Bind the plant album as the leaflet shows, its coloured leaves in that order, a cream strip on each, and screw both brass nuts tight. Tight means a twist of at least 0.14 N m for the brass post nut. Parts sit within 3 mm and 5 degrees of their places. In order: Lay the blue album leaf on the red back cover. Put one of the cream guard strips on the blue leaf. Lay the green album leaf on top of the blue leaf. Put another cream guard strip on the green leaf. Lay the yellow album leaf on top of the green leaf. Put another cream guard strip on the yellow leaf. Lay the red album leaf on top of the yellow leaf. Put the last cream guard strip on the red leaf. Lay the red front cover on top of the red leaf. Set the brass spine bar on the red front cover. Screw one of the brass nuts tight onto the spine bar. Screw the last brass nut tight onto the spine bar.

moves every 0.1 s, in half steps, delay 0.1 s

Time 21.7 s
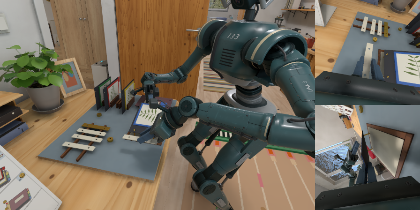C529 R502601425515525404506596526004e544602533 L492604376429568516522500598021e591556323

R498516499506500499500
R500510500504500498500
R500506500
hold
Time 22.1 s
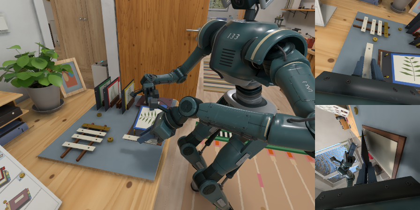C529 R502605425515528405507595529004e543601533 L492604376429568516522500598021e591556323

hold
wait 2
R500500500502500501536
R502502501503500500500
R502506504507500497500
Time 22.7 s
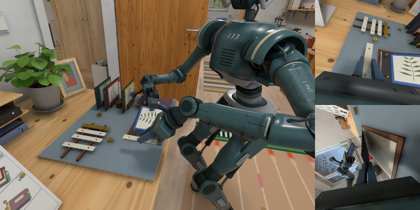C529 R502605425515529405507595530009e543601533 L492604376429568516522500598021e591556323

R501512508514500498500
R502516514521500495500
R503518520526500494500e483484510
R504516522529500494500
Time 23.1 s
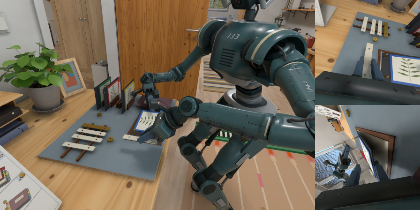C529 R503608427516540410510590542040e541599535 L492604376429568516522500598021e591556323

R505510523529500494500 L500502507
R505506523526500494500 L501502516
R503504520518500496500 L505502528
R502502514511500498500 L505504538
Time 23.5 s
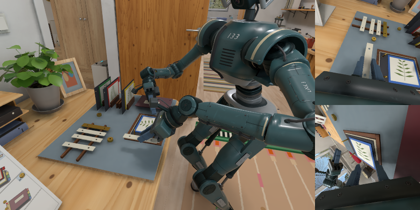C529 R504610433518557420514579559040e536595537 L493604378429568516522500598021e591557323

R502498511505498503500 L505508548
R502490514500496510500 L506508551e472520512
R504480525499492519500 L505506548
R504472535497490528500 L505504545
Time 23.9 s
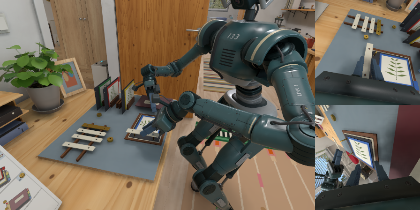C529 R504609436517560422508578562040e535593540 L494605389429568516522500598021e586561326

R503468541497488532500 L504504532
R504468542496488534500 L502504518
R504466542494488533500 L501502508
R503466544494488533500
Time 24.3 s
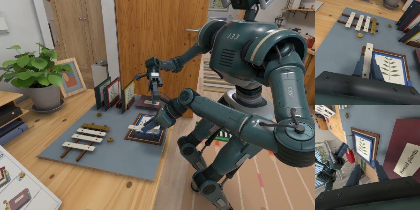C529 R505602445508561421483579559040e538589549 L494606395429568516522500598021e582565328

R502468546496488534500
R498472548496488534494 L500500500500498500500
R488482555496488534500
R479492564497488532500
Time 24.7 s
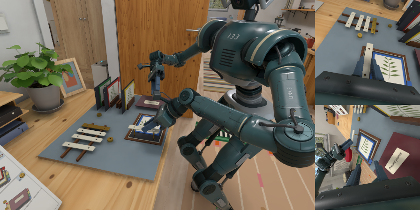C529 R505595456500559419458573554035e543583560 L494606395429568516521500598021e581565328

R472496571495488531500
R468498573494488533500
R467500574496488534500
R468502573496488534500
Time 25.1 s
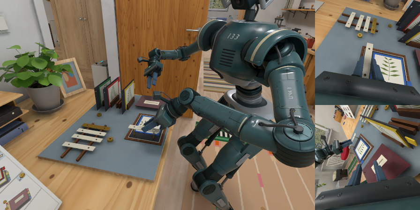C529 R499594471492555417437562546034e552575571 L494606395429568516521500598021e581565328

R463502569496490534500
R456502565496490534500e524502507
R440504550497488532500e502528487
R423508536497488532500
